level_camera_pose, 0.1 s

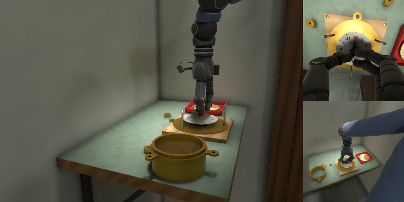R 164 215 732, 0 100 0, 38 0 93, 2, tips 0 -14 159, 15 12 160, -15 9 159. Base. Camera 279, -1 23 97, 100 3 0
R541554433500600500538500593002t500500500i500500500m500500500 B500500500

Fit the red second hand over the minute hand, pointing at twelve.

R541554433500600500538500593003t500499500m500501500
